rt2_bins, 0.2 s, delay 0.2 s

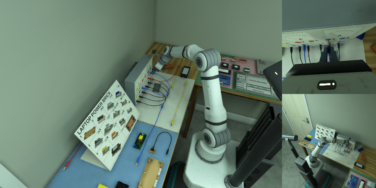R 546 -407 140, 50 -2 -87, -3 -100 0, 10. Base. Camera 225 673 965, 27 -68 -68, -94 -35 -1

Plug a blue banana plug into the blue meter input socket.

0 131 128 128 128 128 128 255 128 128 128
